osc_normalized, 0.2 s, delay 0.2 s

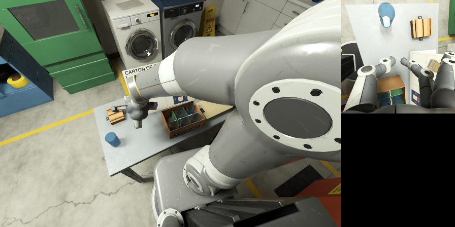R 385 227 186, 21 26 -94, 98 1 22, 12, tips 0 -19 176, 30 119 162, 0 17 178, -30 124 157. Base. Camera 7 140 773, 52 -13 -84, -24 -97 0

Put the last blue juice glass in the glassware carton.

[-0.064, 0.235, -0.057, 0.020, 0.061, 0.365, 0.84, 0.000, 0.000, 0.000, 0.000, 0.008, -0.008, 0.000, 0.000, 0.000, 0.000, 0.000, 0.000, 0.000, 0.000, 0.000]
